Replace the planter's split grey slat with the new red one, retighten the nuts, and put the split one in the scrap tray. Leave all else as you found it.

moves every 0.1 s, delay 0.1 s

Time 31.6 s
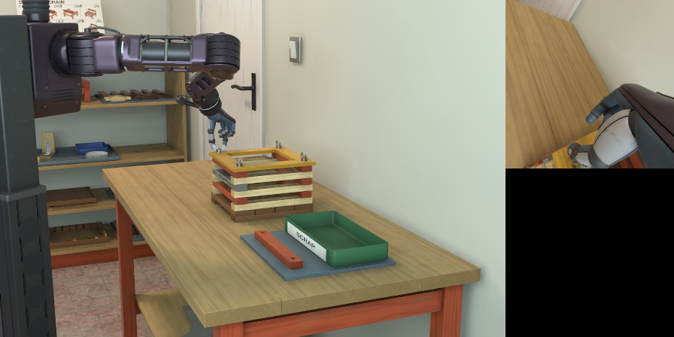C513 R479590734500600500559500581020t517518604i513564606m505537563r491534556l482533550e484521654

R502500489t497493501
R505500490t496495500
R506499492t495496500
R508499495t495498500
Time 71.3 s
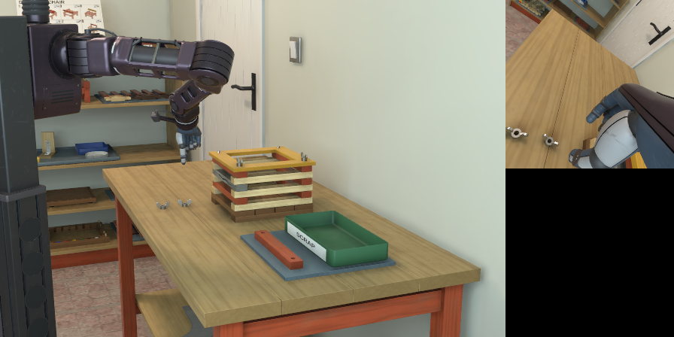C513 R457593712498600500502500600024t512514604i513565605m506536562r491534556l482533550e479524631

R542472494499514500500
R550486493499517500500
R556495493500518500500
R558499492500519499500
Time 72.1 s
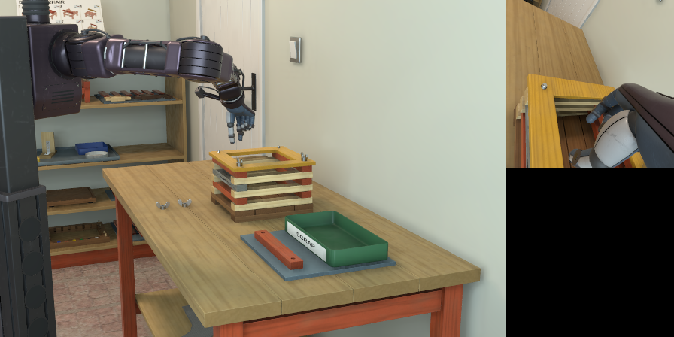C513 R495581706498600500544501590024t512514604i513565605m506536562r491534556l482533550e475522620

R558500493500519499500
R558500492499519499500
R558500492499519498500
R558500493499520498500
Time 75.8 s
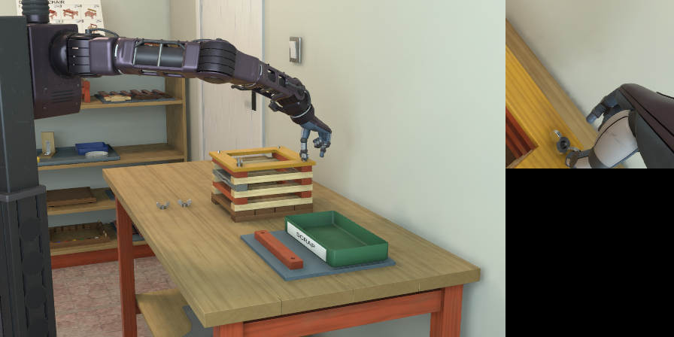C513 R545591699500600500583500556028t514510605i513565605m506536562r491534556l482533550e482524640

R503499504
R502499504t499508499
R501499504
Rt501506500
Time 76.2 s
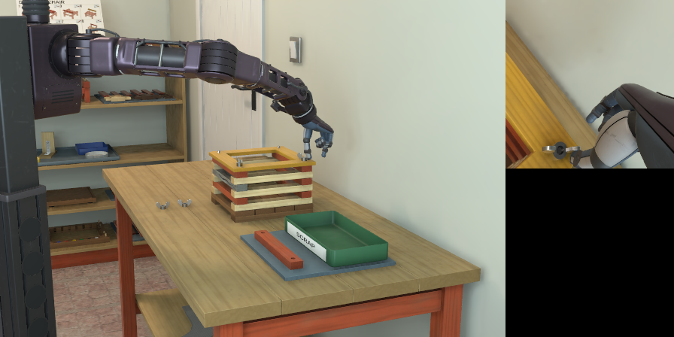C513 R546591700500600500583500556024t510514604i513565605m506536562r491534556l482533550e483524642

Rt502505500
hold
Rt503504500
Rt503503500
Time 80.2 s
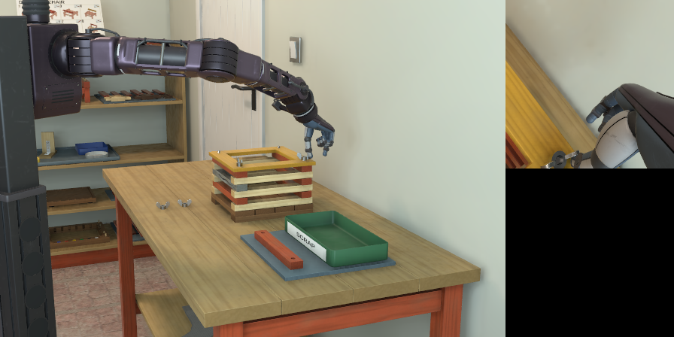C513 R547590702500600500583500556026t509512604i513565605m506536562r491534556l482533550e483524644

R498499506t504506500
Rt505505500
R498499502t505504500
Rt505502500
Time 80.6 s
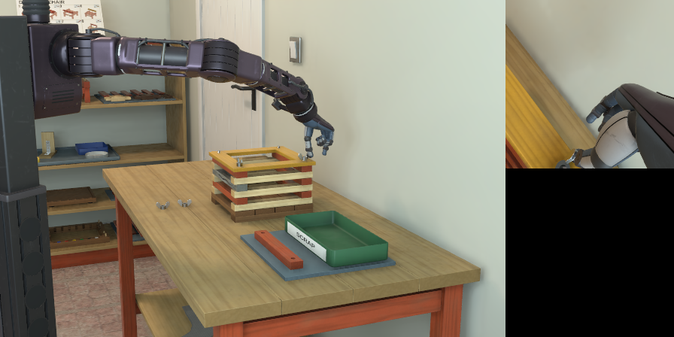C513 R547590704500600500583500556022t510516604i513565605m506536562r491534556l482533550e483524646

Rt505501500
hold
Rt504500500
Rt504499500
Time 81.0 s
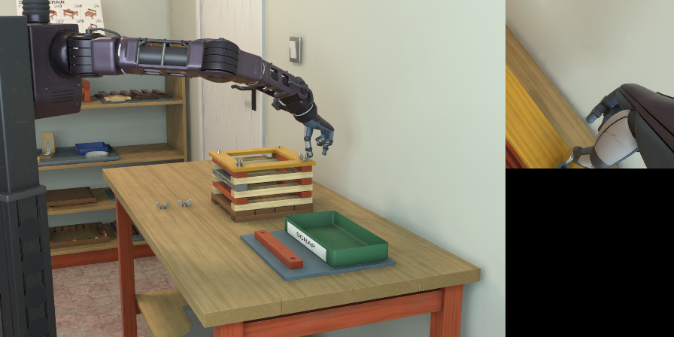C513 R547590704500600500583500556021t512517604i513565605m506536562r491534556l482533550e483524646

hold
Rt503498500
Rt503497501
hold
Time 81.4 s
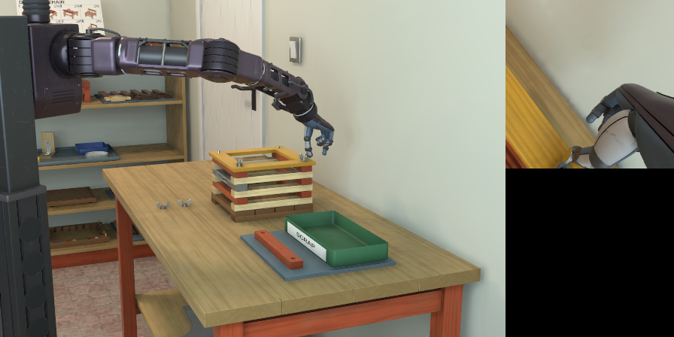C513 R547590704500600500583500556021t513517604i513565605m506536562r491534556l482533550e483524646

Rt502497501
R497499502t502497500
R496499503t502497500
R494499505t502497500
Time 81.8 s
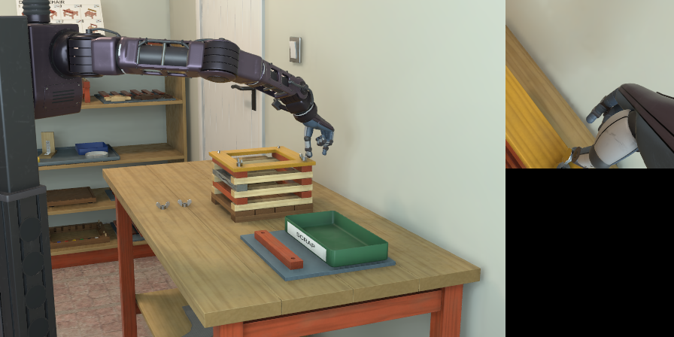C513 R547590705500600500583500556022t513515605i513565605m506536562r491534556l482533550e483524646

R493499506t502497500
R491499506
R489499505
R488499503
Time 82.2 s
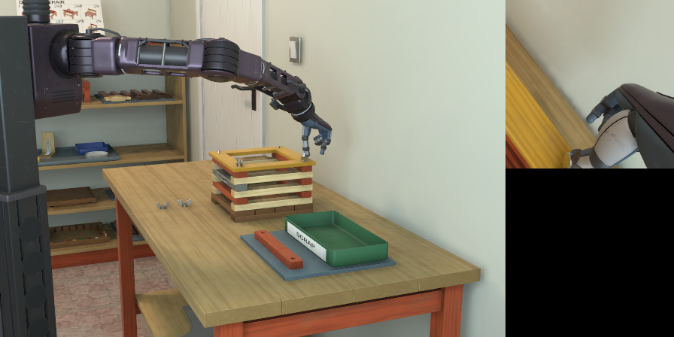C513 R546590706500600500583500556024t512514605i513565605m506536562r491534556l482533550e483524646

R487499500
R488500496
R489500494
R491500492t501496500
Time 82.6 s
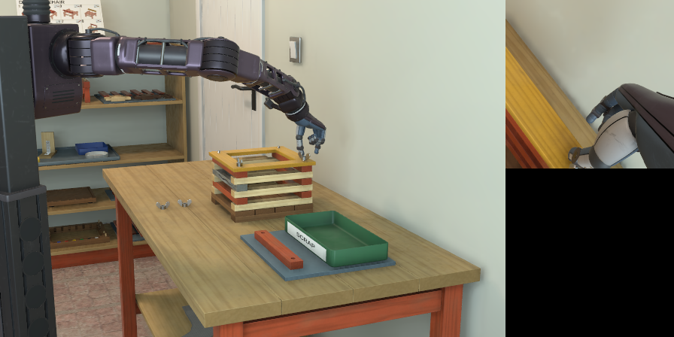C513 R542590707500600500583500556023t514515605i513565605m506536562r491534556l482533550e483523644

R493499490
R495499489t499496500
R497499489t497496500
R500499490
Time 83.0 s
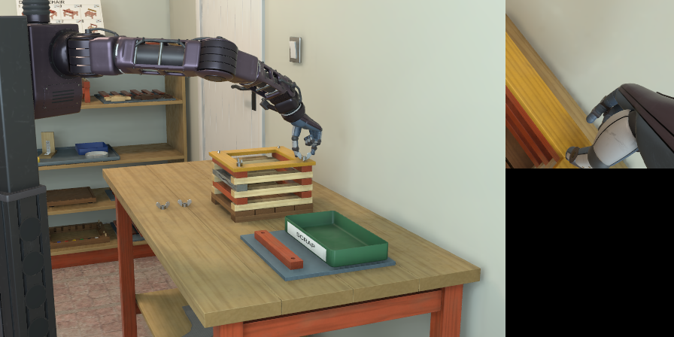C513 R539590704500600500583500556024t517514605i513565605m506536562r491534556l482533550e482523640

R502499490t496497500
R505499490t495498500
R506499492t495499500
R508499495t495500500
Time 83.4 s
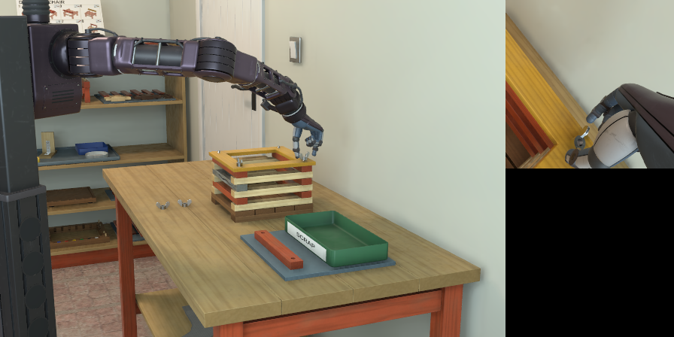C513 R540590700500600500583500556026t516512605i513565605m506536562r491534556l482533550e482523637

R509499497t495501500
R509499500t495502499
R509499502t495503499
R508500504t496504499
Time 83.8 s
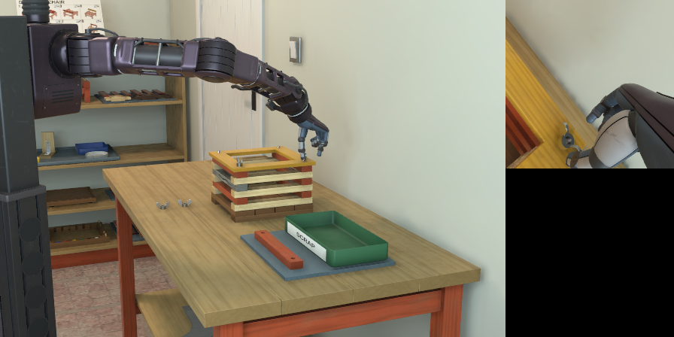C513 R544590699500600500583500556028t513510605i513565605m506536562r491534556l482533550e482523638

R507500506t497506500
R505499509t499506500
R504499510t500507500
R501499511t502507500
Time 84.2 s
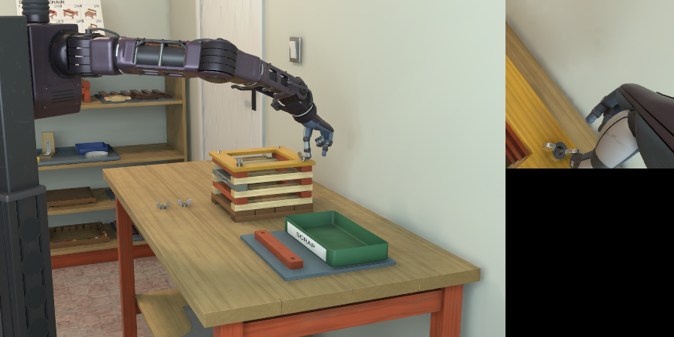C513 R547590700500600500583500556027t509511604i513565605m506536562r491534556l482533550e483524642

R499499511
R496499511t504506500
R494499511
R492499509t505504499
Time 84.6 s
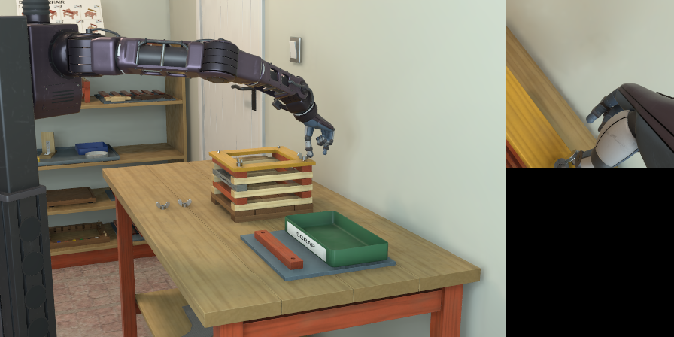C513 R547590704500600500583500556023t509514604i513565605m506536562r491534556l482533550e483524646

R490499507t506503499
R488499505
R487499503t506500500
R487499500t506497501e500495494
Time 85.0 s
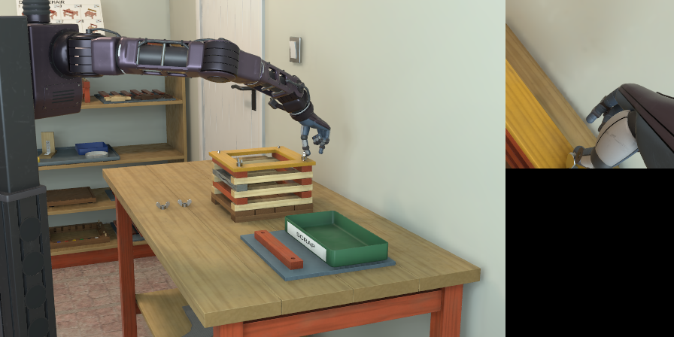C513 R545590707500600500583500556019t511519603i513565605m506536562r491534556l482533550e483524645

R488500497t505495501
R489500494t503494501
R491500491t501493501
R493500490t499493501
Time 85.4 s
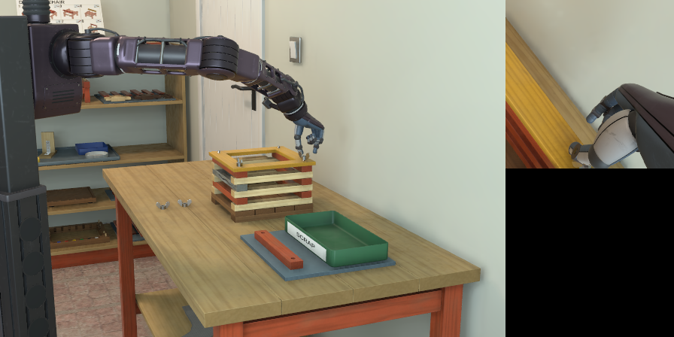C513 R541590707500600500583500556019t517519604i513565605m506536562r491534556l482533550e483522643

R495500489t497493501
R498499489t496493501
R500499489t495494501
R503499490t495496500
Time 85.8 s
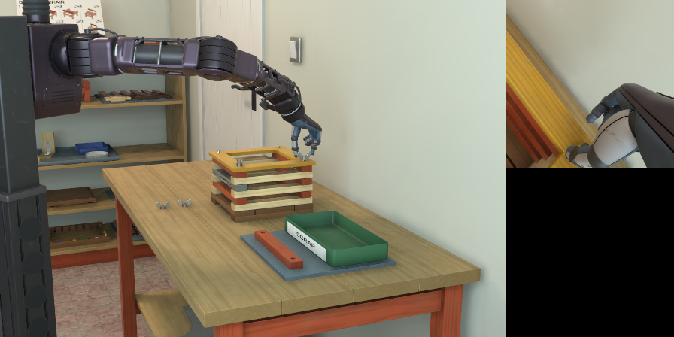C513 R539590703500600500583500556024t517514605i513565605m506536562r491534556l482533550e482522639

R505499491t495498500
R507499493t495499499
R508499495t495500499
R509499498t495501499
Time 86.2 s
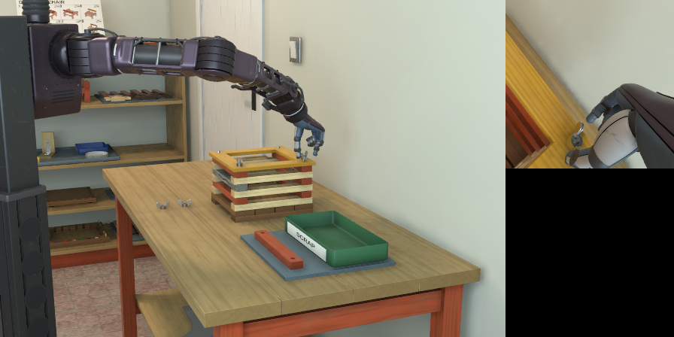C513 R541590699500600500583500556027t515511605i513565605m506536562r491534556l482533550e482523637

R509499500t495502500
R509499502t496504500
R508499504
R507499507t498506499
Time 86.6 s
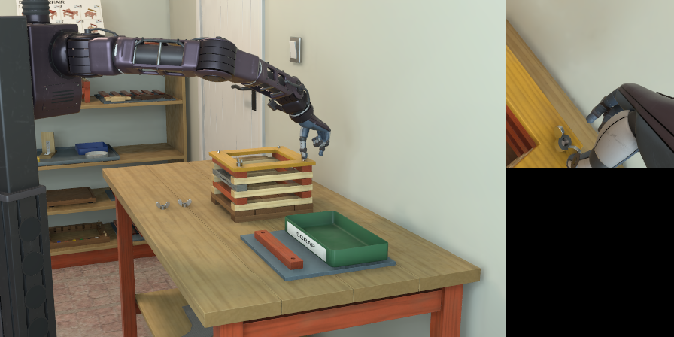C513 R545590699500600500583500556029t511509605i513565605m506536562r491534556l482533550e482523639

R505499509t499506499
R503499511t500507499
R501499512t501507500
R498499511t502507500
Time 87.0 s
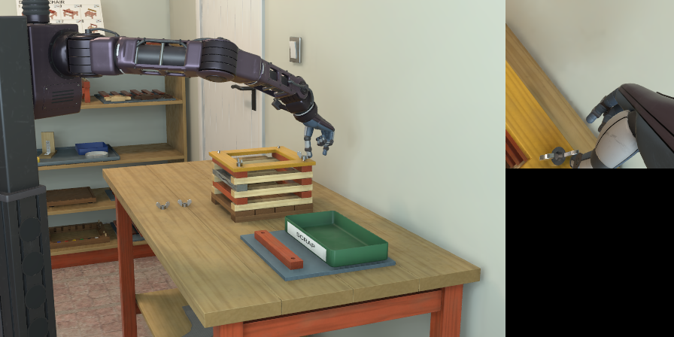C513 R547590701500600500583500556026t509511604i513565605m506536562r491534556l482533550e483524644

R496499511t503507500
R493499510t504505500
R492499508t505504500
R490499506t506502500
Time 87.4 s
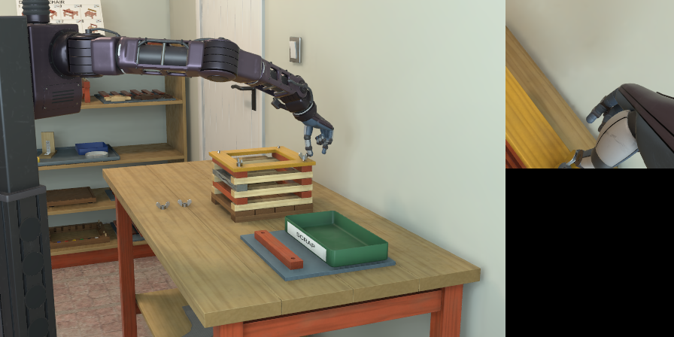C513 R547590705500600500583500556022t509516604i513565605m506536562r491534556l482533550e483524646

R488499504t506501500
R487499502t507499500
R487500500t506498501
R488500497t505496501
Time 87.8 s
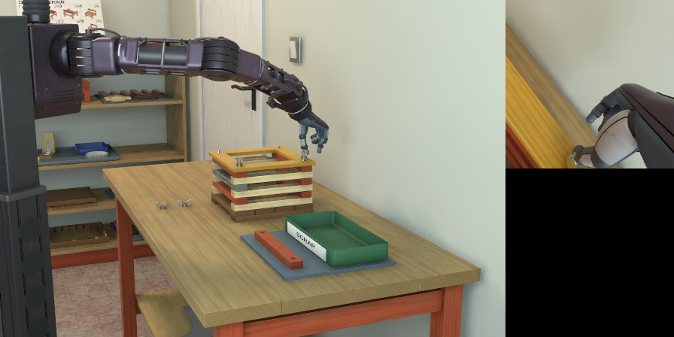C513 R544589707500600500583500556018t512520604i513565605m506536562r491534556l482533550e483523645

R489500494t503494501
R491500491t501493501
R493500490t500492501
R496500489t498493500
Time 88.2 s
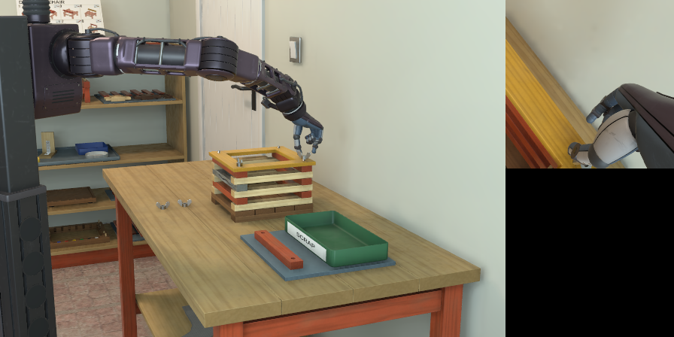C513 R540589706500600500583500556019t517518604i513565605m506536562r491534556l482533550e483523641

R498499488t497493500
R501499489t496495500
R503499490t495496500
R505499492t494497500
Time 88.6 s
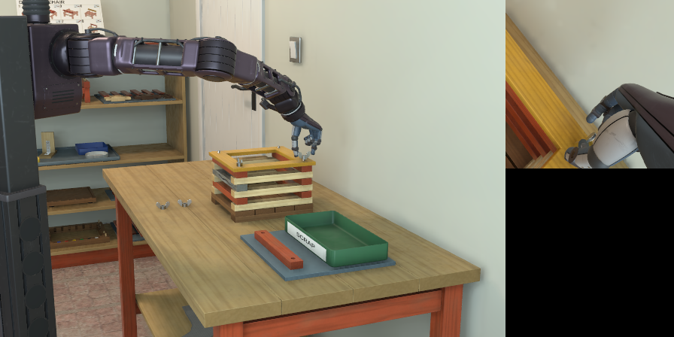C513 R539590702500600500583500556025t517512605i513565605m506536562r491534556l482533550e482523638

R507499493t494499499
R508499495
R509499498t495502499e502497506
R508499501t495503500
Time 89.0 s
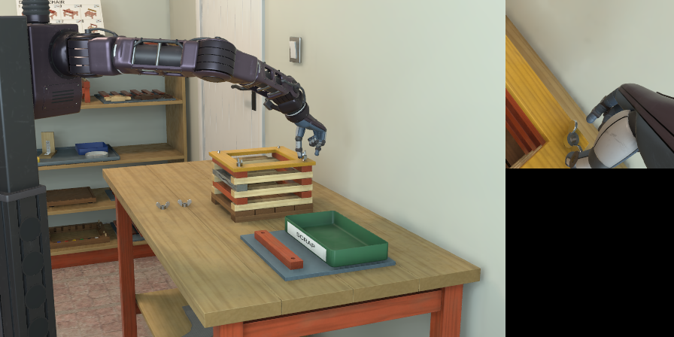C513 R542590699500600500583500556028t514509604i513565605m506536562r491534556l482533550e482523637

R507499502t496504500
R505499503t497505500
R502499503t501503500
Rt503502500
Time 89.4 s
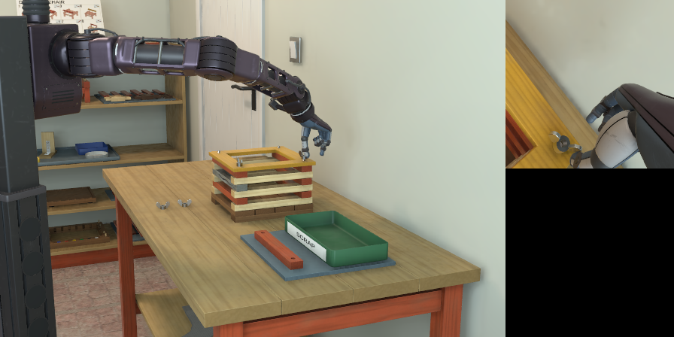C513 R545590699500600500583500556025t509512604i513565605m506536562r491534556l482533550e482522640

hold
hold
Rt501500500
hold
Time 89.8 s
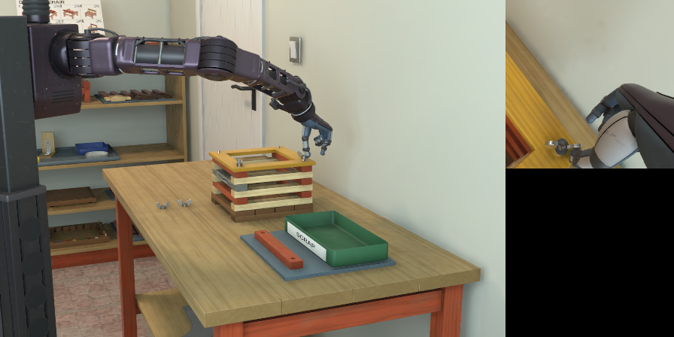C513 R546589699500600500583500556024t512514604i513565605m506536562r491534556l482533550e482522641

hold
R497499500500497500500
R495499499500494499500t500504500i500495500
R494499498500490499500t500512500i500488500
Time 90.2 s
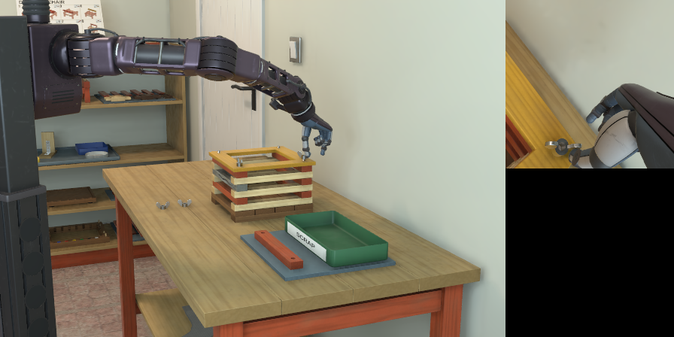C513 R545589699500600500582500557024t512514604i513565605m506536562r491534556l482533550e482522640

R492499498500488500500
R492499498500487500500t501504499i501496499r500500499l501500499
R492499499500487500500t500501500i500497500r500501500l501500500
R492499499500488500500t500501500i500497500
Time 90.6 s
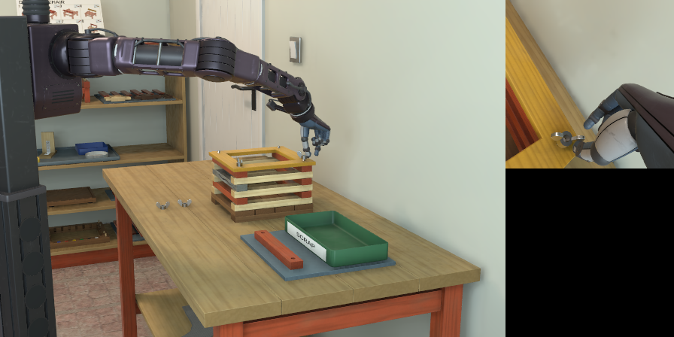C513 R543589699500600500573500568008t513524604i513554605m506536562r491534556l482533550e482523638

R493498499500490500500t500505499i500493499m500500498r500500498l500500499
R495498499500494500500t500502500i500499500m500501500r500499500l500500501
Rt500502499i500497499r500499500l500499500
Rt500500501i500503501r500500501l500500501
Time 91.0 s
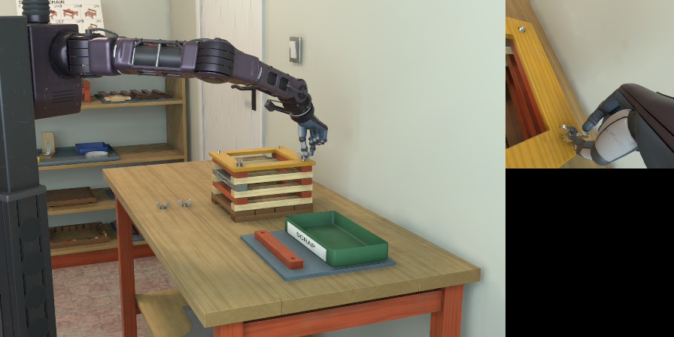C513 R541589698501600500563500577004t513526604i513550605m506536561r492534554l482533549e481524636

Rt500501500i500497500
Rt500500501i500499501
Rt500504500i501495500
Ri501495500
Rt500505500i501494500
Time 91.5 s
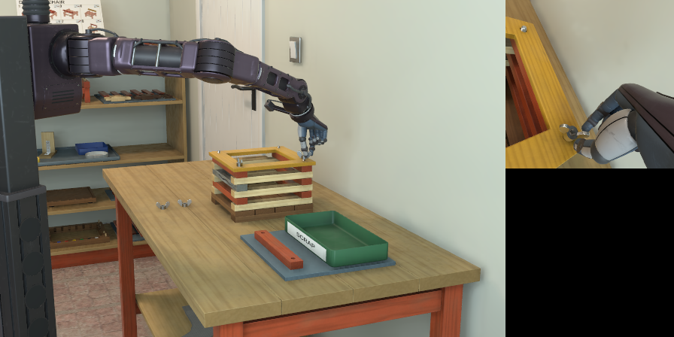C513 R541589698500600500563500578004t513527604i513549606m506537562r492534556l482533550e481524636

Rt500504500i500495500
Rt500504500
Rt500501500i500496499
Rt500505498i501493497m500499498r500500498l500500498
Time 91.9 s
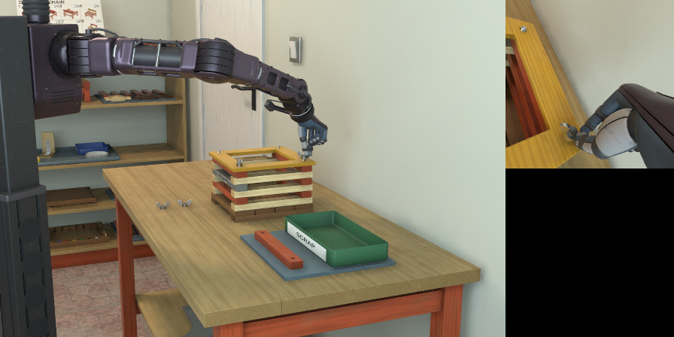C513 R541589698500600500563500578000t513531605i514545606m506537562r492534556l482533550e481524636

Rm500500497
Rt500508498i501492498r500500497l501500498
Rt501508498m500500497l501500498
Ri501493498m500500497r500500498
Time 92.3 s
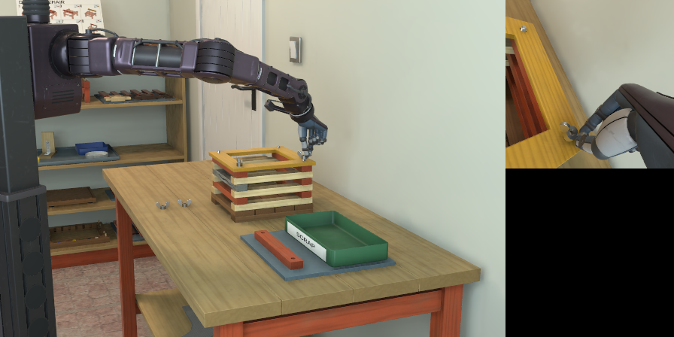C513 R541589698500600500563500578000t513531604i514543605m506537559r492534554l482533548e481524636

Rt501507498r500500498l500500498
hold
R499498500
R499496500
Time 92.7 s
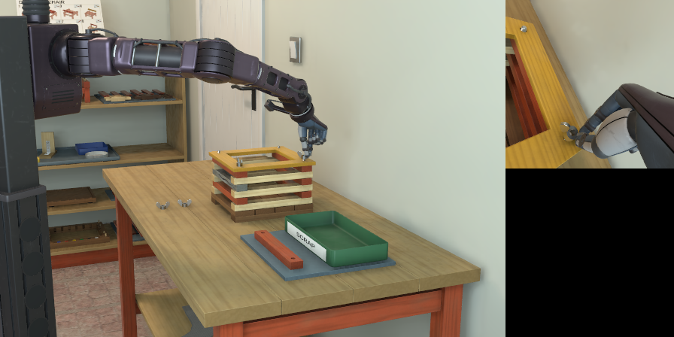C513 R541589698500600500563500578000t512531605i514543606m506537557r492533551l482533546e481524636

R498490500m500500499r500501499l500501499
R498485500
R498483500
R499485501
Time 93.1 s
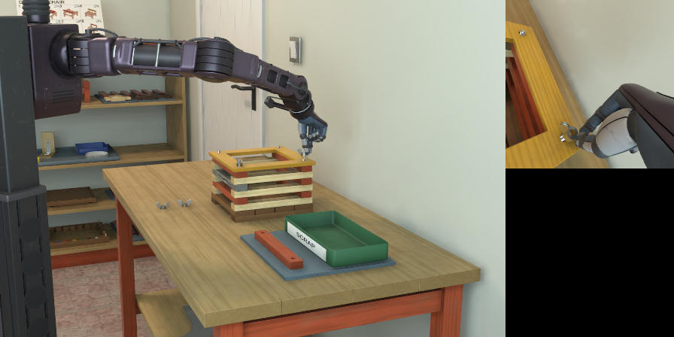C513 R541586698500600500563500577000t513531605i514543606m506537556r492534550l482534545e481523635

R499490501
hold
hold
hold
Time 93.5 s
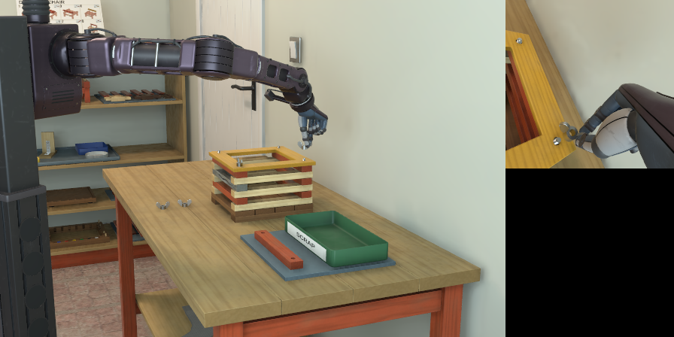C513 R541582698500600500563500578000t513531605i514543606m506537556r492534550l482534545e481522635

R497491500
R493484500500499500500
R477485501500495500500
R460492502500492500500
